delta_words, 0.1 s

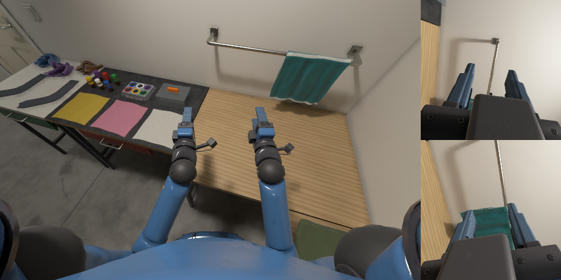R 176 451 426, 0 0 100, 0 -100 0, 50. L -79 452 426, 0 0 100, 0 -100 0, 48. Base. Head 0 55. Camera 1412, 0 82 58, 100 0 0

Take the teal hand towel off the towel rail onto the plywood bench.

R right 0 L right 0 B534480460
